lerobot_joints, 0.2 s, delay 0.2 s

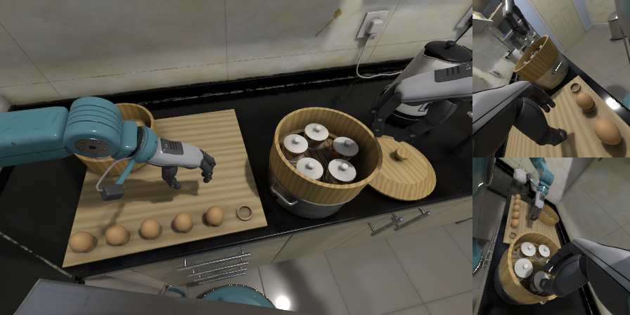R joints 119 71 -103 115 116 -60 -30, 438 -243 250, 1 0 -100, 36 93 0, 18, tips 15 30 124, 21 64 125, 4 63 125. L joints 73 62 -80 134 67 -52 9, 371 135 115, 1 -1 -100, -43 90 -1, 49, tips 15 -15 125, 21 -79 126, 4 -79 126. Torso joints 288. Base. Head 6 54. Camera 148 8 533, 58 6 -81, 11 -99 0
{"right_j1.pos": 118.9, "right_j2.pos": 70.7, "right_j3.pos": -103.2, "right_j4.pos": 114.6, "right_j5.pos": 116.0, "right_j6.pos": -59.7, "right_j7.pos": -29.6, "right_grip.pos": 19, "right_thumb_x.pos": 15.2, "right_thumb_y.pos": 30.4, "right_thumb_z.pos": 124.1, "right_index_x.pos": 21.3, "right_index_y.pos": 63.6, "right_index_z.pos": 125.2, "right_middle_x.pos": 4.1, "right_middle_y.pos": 63.4, "right_middle_z.pos": 125.3, "left_j1.pos": 73.0, "left_j2.pos": 61.8, "left_j3.pos": -79.9, "left_j4.pos": 134.5, "left_j5.pos": 67.1, "left_j6.pos": -52.3, "left_j7.pos": 9.3, "left_grip.pos": 51, "left_thumb_x.pos": 14.8, "left_thumb_y.pos": -14.8, "left_thumb_z.pos": 124.6, "left_index_x.pos": 21.3, "left_index_y.pos": -78.8, "left_index_z.pos": 125.9, "left_middle_x.pos": 3.9, "left_middle_y.pos": -78.6, "left_middle_z.pos": 125.5, "t1.pos": 287.8, "forward.pos": 0.0, "left.pos": 0.0, "turn_left.pos": 0.0, "pan.pos": 6.4, "tilt.pos": 54.3}

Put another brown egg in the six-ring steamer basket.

{"right_j1.pos": 118.9, "right_j2.pos": 70.7, "right_j3.pos": -103.2, "right_j4.pos": 114.5, "right_j5.pos": 116.0, "right_j6.pos": -59.7, "right_j7.pos": -29.7, "right_grip.pos": 19, "right_thumb_x.pos": 15.8, "right_thumb_y.pos": 30.5, "right_thumb_z.pos": 124.3, "right_index_x.pos": 21.3, "right_index_y.pos": 63.7, "right_index_z.pos": 125.2, "right_middle_x.pos": 4.3, "right_middle_y.pos": 62.7, "right_middle_z.pos": 125.2, "left_j1.pos": 74.1, "left_j2.pos": 55.0, "left_j3.pos": -81.8, "left_j4.pos": 133.7, "left_j5.pos": 75.4, "left_j6.pos": -53.7, "left_j7.pos": -5.3, "left_grip.pos": 51, "left_thumb_x.pos": 14.9, "left_thumb_y.pos": -14.5, "left_thumb_z.pos": 124.6, "left_index_x.pos": 21.3, "left_index_y.pos": -79.0, "left_index_z.pos": 125.9, "left_middle_x.pos": 3.9, "left_middle_y.pos": -78.7, "left_middle_z.pos": 125.5, "t1.pos": 287.8, "forward.pos": 0.0, "left.pos": 0.0, "turn_left.pos": 0.0, "pan.pos": 6.4, "tilt.pos": 54.3}
